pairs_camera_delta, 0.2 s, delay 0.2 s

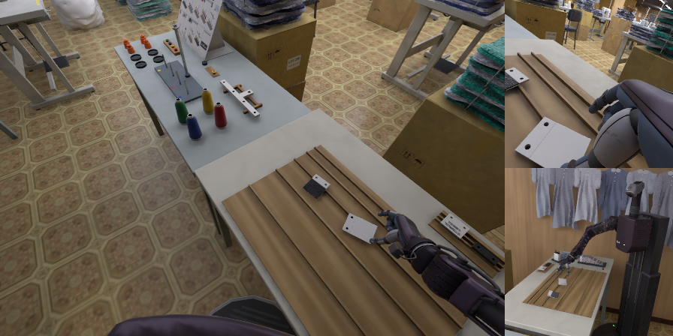R 336 159 614, -32 24 92, 47 -80 38, 45, tips 13 0 104, 13 79 105, 5 36 62, -9 34 55, -18 33 50. Base. Head 15 54. Camera 1438, 0 -58 -81

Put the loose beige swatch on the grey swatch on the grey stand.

position x=-2 y=+19 z=+22 rotation rx=+0.4 ry=+1.1 rz=+3.6 grip=+1 thumb thumb_x=+0 thumb_y=+0 thumb_z=+0 index index_x=+0 index_y=+0 index_z=+0 middle middle_x=+0 middle_y=+0 middle_z=+0 ring ring_x=+0 ring_y=+0 ring_z=+0 little little_x=-1 little_y=+0 little_z=+0 | base forward=+0 left=+0 turn_left=+0.0
